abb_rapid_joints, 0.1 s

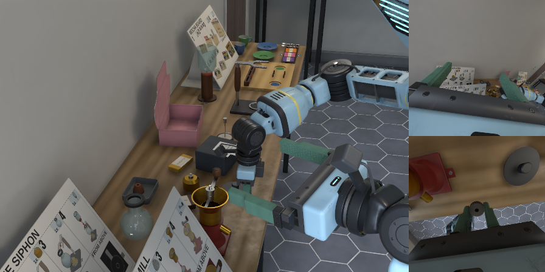R joints 89 43 -98 87 82 -74 -136, 497 -266 890, 0 -1 -100, 5 -100 1, 30. L joints 44 58 30 131 -95 75 23, 380 362 1400, 89 -46 -7, -44 -88 16, 110. Torso joints 506. Base. Camera 315 949 1792, 21 -84 -50, -97 -23 -2
T_ROB_R: MoveAbsJ [88.6,42.7,-98.2,87.2,81.5,-73.9,-136.3], vmax, fine, tool0;
T_ROB_R: g_MoveTo 30.3;
T_ROB_L: MoveAbsJ [43.8,58.2,30.3,131.1,-95.2,75.1,23.3], vmax, fine, tool0;
T_ROB_L: g_MoveTo 110.0;
Set_torso [505.7];
Set_base [0.0,0.0,0.0];

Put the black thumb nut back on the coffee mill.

T_ROB_R: MoveAbsJ [93.8,41.1,-97.2,87.6,85.1,-79.0,-138.9], vmax, fine, tool0;
T_ROB_R: g_MoveTo 0.4;
T_ROB_L: MoveAbsJ [44.1,58.4,30.4,131.1,-95.0,75.1,23.3], vmax, fine, tool0;
Set_torso [504.8];
Set_base [0.0,-0.1,0.0];
